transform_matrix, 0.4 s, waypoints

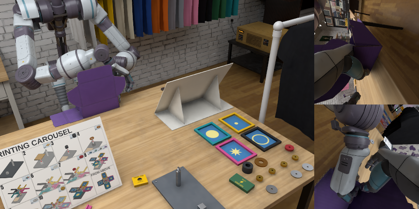R 665 133 94, 25 -20 -95, 6 98 -18, 60, tips 22 17 153, 30 98 154, 6 98 155. L 666 101 28, 75 5 -66, -3 100 4, 4, tips 22 -53 151, 29 -78 153, 6 -78 154. Base. Camera 2092 -444 907, -74 43 -52, 52 85 -4
right matrix: -0.966 0.063 0.250 0.665 0.014 0.981 -0.195 0.133 -0.257 -0.185 -0.948 0.094; gripper: 0.060; thumb: 0.022 0.017 0.153; index: 0.030 0.098 0.154; middle: 0.006 0.098 0.155
left matrix: -0.664 -0.030 0.747 0.666 0.010 0.999 0.049 0.101 -0.748 0.040 -0.663 0.028; gripper: 0.004; thumb: 0.022 -0.053 0.151; index: 0.029 -0.078 0.153; middle: 0.006 -0.078 0.154
base: 0.000 0.000 0.000

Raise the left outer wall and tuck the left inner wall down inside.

right matrix: -0.966 0.075 0.247 0.666 0.025 0.980 -0.199 0.132 -0.257 -0.186 -0.948 0.082; thumb: 0.021 0.017 0.153; middle: 0.006 0.098 0.154
left matrix: -0.662 -0.029 0.749 0.666 0.010 0.999 0.048 0.101 -0.749 0.039 -0.661 0.027; gripper: 0.000; thumb: 0.024 -0.073 0.143; index: 0.029 -0.067 0.150; middle: 0.007 -0.069 0.151
